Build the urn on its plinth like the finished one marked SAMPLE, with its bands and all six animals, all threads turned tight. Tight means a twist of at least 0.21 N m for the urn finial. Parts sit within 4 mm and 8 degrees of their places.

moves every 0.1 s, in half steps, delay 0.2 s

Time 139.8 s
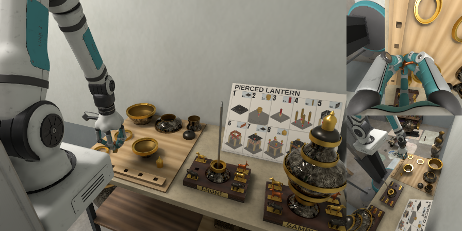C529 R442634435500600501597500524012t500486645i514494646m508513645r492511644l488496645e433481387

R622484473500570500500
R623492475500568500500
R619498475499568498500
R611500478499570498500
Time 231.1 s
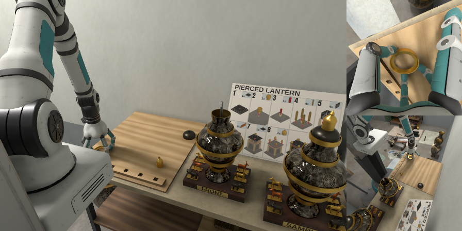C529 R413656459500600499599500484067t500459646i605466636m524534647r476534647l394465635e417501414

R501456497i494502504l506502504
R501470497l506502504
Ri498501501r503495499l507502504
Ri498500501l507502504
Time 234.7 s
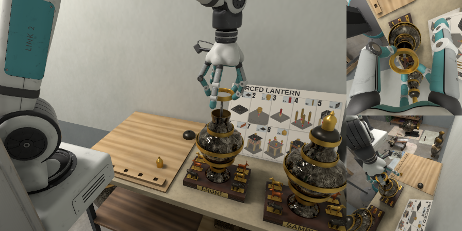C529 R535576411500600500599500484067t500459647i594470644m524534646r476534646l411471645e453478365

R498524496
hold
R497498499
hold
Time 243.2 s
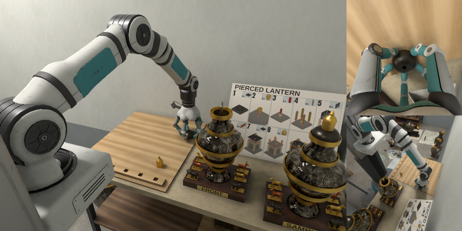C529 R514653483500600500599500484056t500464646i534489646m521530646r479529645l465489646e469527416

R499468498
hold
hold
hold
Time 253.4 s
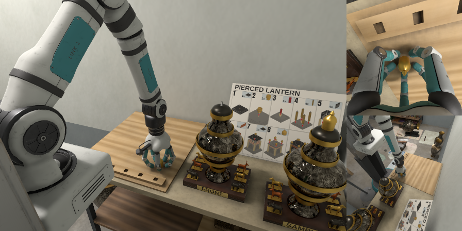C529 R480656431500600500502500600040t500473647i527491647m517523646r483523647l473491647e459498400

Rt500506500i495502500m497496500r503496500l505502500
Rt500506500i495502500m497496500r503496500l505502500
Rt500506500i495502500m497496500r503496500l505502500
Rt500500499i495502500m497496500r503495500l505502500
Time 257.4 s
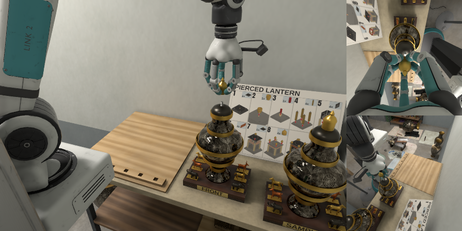C529 R535571412501600500403501477022t500483647i518495646m512517646r488516647l483494646e451477364

hold
hold
hold
R497498499
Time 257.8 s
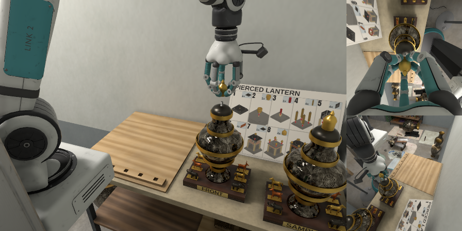C529 R535571412501600500403501477022t500483647i518495646m512517646r488516647l483494646e451477364

Rt500514493l512506494
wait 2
R498510496
R499520494498500501500
R502524495
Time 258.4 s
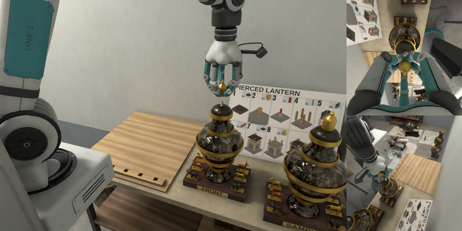C529 R535572412501600500403501477022t500484647i518495646m511517646r488516647l482495647e451477364

R503520496
R499516498
R496512497
R498510496
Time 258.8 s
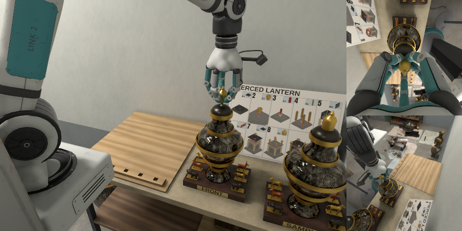C529 R536577411500600499403500477022t500484647i518495646m511517646r488516647l482495647e452478365

R499508498
R499504498t500514492i487503494r511487491l513506493
hold
hold
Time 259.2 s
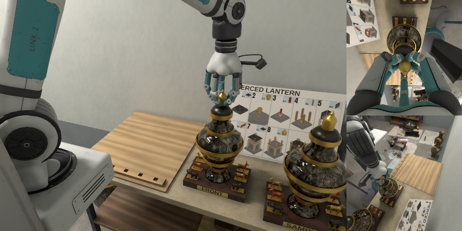C529 R536579411500600500403500477022t500484647i518495647m511517646r488517647l483495647e453478365

R498500496500542500500
R498502496499586498500
R496502497499606498500
R497500499500608500500
R497500499500608500500
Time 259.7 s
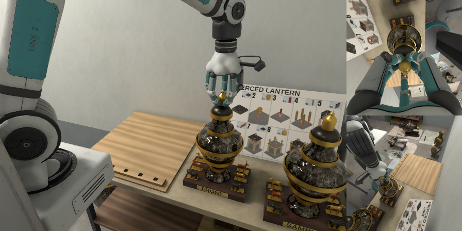C529 R536579411501600499401501517022t500484647i518495647m512517646r488517647l483495647e453478365

R497502499500606500500
R498502501500606500500i487504492r510485490l512504493
R498500501502606499500
R498500501501608497500
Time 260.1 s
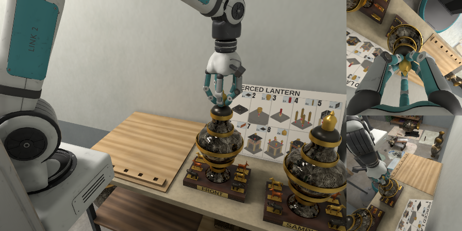C529 R536579411500600499442501582022t500484647i518495647m512517646r489517647l483495647e453479365

R500500500499608498500
R501500502500606500500
R501500502502606499500
R501500502501608497500
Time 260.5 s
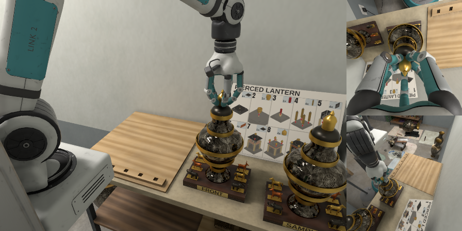C529 R535579411500600498517501599022t500483647i518495646m512517646r489516646l483495647e453479365

R501500502501608497500
R503500501501606497500
R503500501502606499500
R504500500502608499500
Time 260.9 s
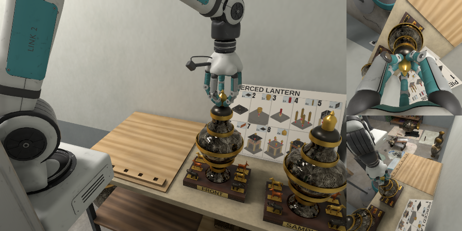C529 R535579411500600499581501558022t500483647i518495646m512516646r488516646l483494647e453478365

R504500500501608497500i488505494
R504500500499606498500
R504500500499606498500
R504500500501608497500
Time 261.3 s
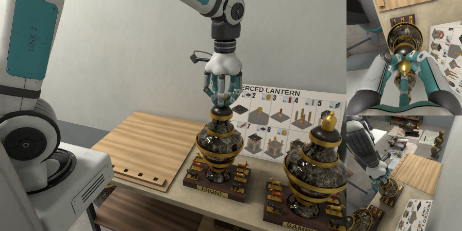C529 R535579411500600499599500484022t500483647i518495646m512516646r488516646l483494647e453479365

R505500497501608497500
R505500497501608497500
R505500496499606498500
R503500496499606498500
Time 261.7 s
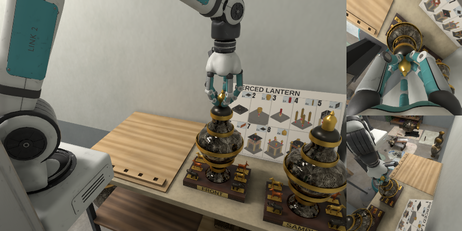C529 R535579411500600499558500419022t500483647i518495646m511517646r488516646l483494647e453479365

R503500496499608498500
R502500495499608498500t500515491i488503494r511487491l512506494
R502500495499606498500
R502500495499606498500
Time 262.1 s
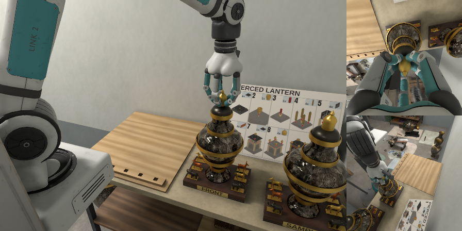C529 R535579412500600499484499401022t500483647i518495646m511517646r488516646l483494647e453479365

R500500496499580498500
R500500496499538498500
R500500496500510500500
hold
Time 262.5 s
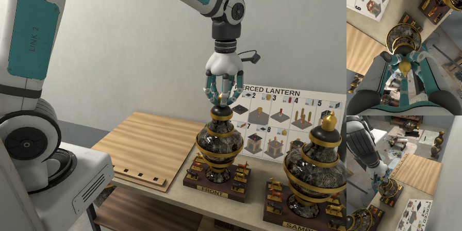C529 R535579412500600499428500431022t500484646i518495646m512517646r488517647l482495647e453479365

Rt500514492i489504494m491487492l511504494
Rt500507497i495502498m495494497r505494497l505502498
Rt500499500i500499500m500499500r501500500l500501500
Rm501500500r500501500l499500500
Ri501500500m501500500
Rt500500499m501501499r500501499l499500499
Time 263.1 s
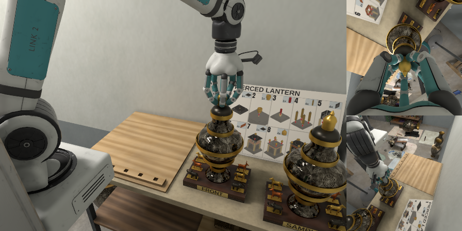C529 R536579411500600499427500432026t500482647i519494647m512518647r487518647l481494647e453479365

Rt500499499i502500499r499501499
Rt500494499i505498499m503505499r497504499l495498499
R498500496t500492500i505498500m503504500r496505500l494498500
Rr498503501l495498500
Rt500497501m501500501r499501501l498499501
R496498497500472500500m500499500r501498500
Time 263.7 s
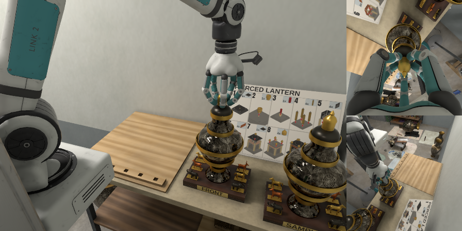C529 R536580411500600499427500432036t500475646i523493646m515522646r484522646l476493646e453479365

R494498496500432500500t500501500l501500500
R494498496500404500500i500499500
R496498497500396500500
R499498498501394502500
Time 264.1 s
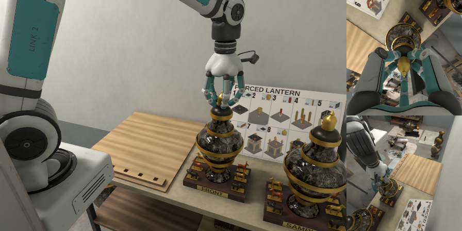C529 R535580411500600499452499412036t500474647i524493646m515521646r485521647l475492647e452478365

R499498498501394502500
R499498498500396500500
R499498498500396500500
R499498498498396501500
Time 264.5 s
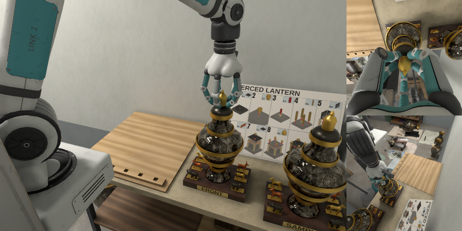C529 R535579411500600499528499404035t500474646i524492646m515521646r485521647l475492647e452478365

R499498498498394501500
R499498498501394502500
R499498498501396502500
R498498496501396502500
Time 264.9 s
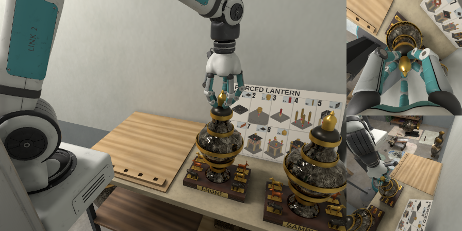C529 R535579411501600499587499451035t500474646i524492646m515521646r485521647l475492647e452478365

R499498498500394500500
R499498498500394500500
R499498498498396501500
R499498498498396501500
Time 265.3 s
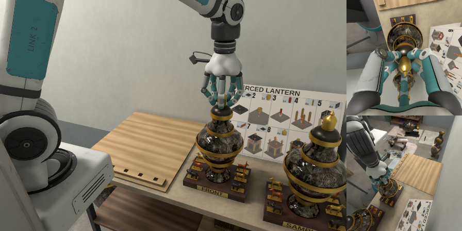C529 R535579411501600499597500526035t500474646i524492646m515521646r485521647l475492647e452478365

R499498498501394502500
R499498498501394502500
R498498496500396500500
R497500499500396500500
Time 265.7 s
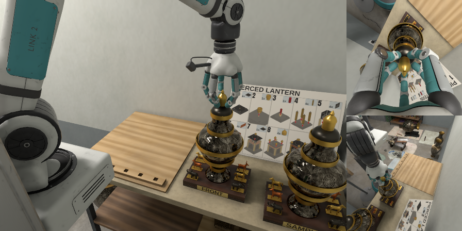C529 R535579411500600499551500586035t500474646i524492646m515521646r485521647l475492647e453478365

R497500499498394501500
R499498498498394501500
R499498498500396500500
R498498496501396502500
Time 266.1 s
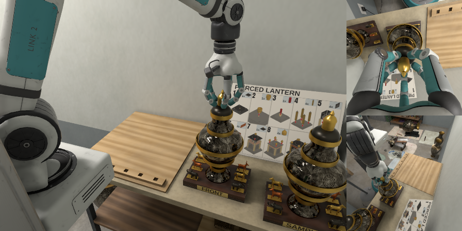C529 R535579411500600499477501597035t500474646i524492646m515521646r485521647l475492647e453478365

R498498496501394502500
R499498498500394500500
R499498498500396500500
R499498498500396500500
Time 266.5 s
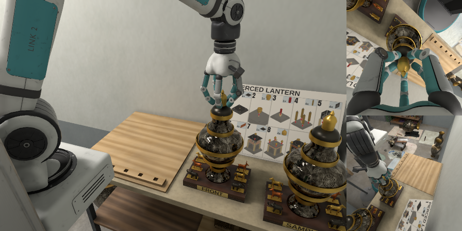C529 R535579411500600499415500553035t500474646i524492646m515521646r485521647l475492647e452478365

R499498498500396500500l501500500
R499498498500422500500t500504500i497501500m498498500r502497500l504501500
R499498498500462500500t500505500i496502500m497497500r503496500l505502500
Ri496502500m498497500r503496500l505502500
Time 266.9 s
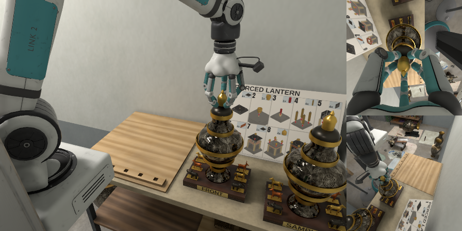C529 R535579411501600499402501481035t500475646i524492646m515521646r485521647l476492647e452478365

Rt500505500i495502500m498496500r503496500l506502500
Rt500503500i495501500m498496500r503496500l501500499
Rt500499500i495501500m497496500r503496500l501500499
Ri500500499m497496500r500500499
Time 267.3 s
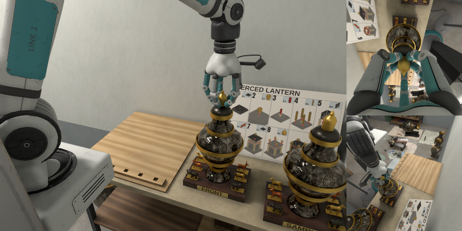C529 R535579411501600499404501473026t500480647i519494647m513517646r488517647l480494648e452478365

Rt500499499i500500499m497496500r500500499
Rt500506498i494502497m497497498r505494497l506502497
Rt500510496i487504494m494492494r508489494l512504494
Rt500513494i483506491m491488490r511485491l517505491
Rm491488491
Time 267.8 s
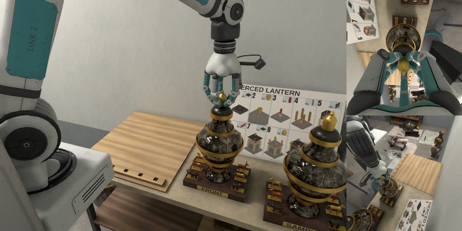C529 R535579411501600499404500473023t500479647i518494647m511515647r488515647l480493647e452478365

R497498499500528500500
R497498499500570500500l515505492
R499498498500596500500
R498498496500604500500
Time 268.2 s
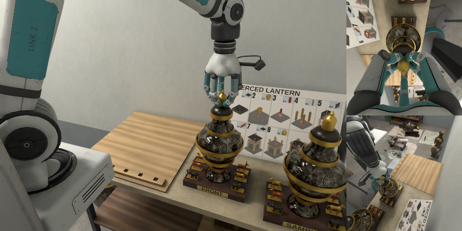C529 R535579411500600499400500496021t500480646i517494646m511514646r489515647l481494646e453478365

R498498496499606498500
R498498496499608498500
R498498496501608497500
R498498496502606499500m492489493
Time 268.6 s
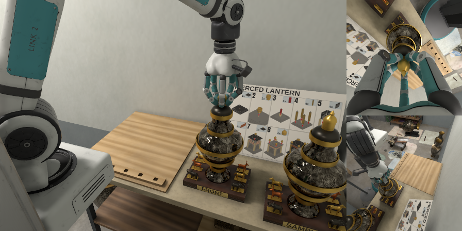C529 R535579411500600499426501567021t500481646i517494646m511514646r489515647l481494646e453478365

R498498496500606500500
R498498496500608500500
R498498496499608498500
R497498495500606500500
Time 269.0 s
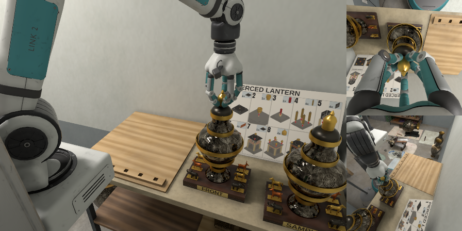C529 R535579411500600499495501600021t500481646i517494646m511514646r489515647l481495646e453478365

R497498495500606500500
R497498495500606500500i484506491m491490493r510485490l515503492
R497498495499606498500
R497498495499608498500
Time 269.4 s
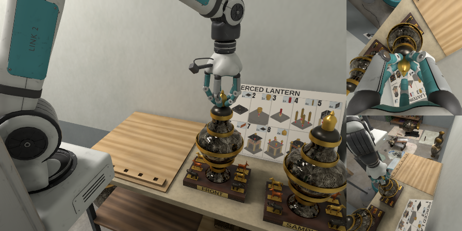C529 R535579411500600499567500574021t500481646i517495646m511515646r490516647l481495646e453478365

R497498495500608500500
R497498495500606500500
R497498495500606500500
R496498495499606498500
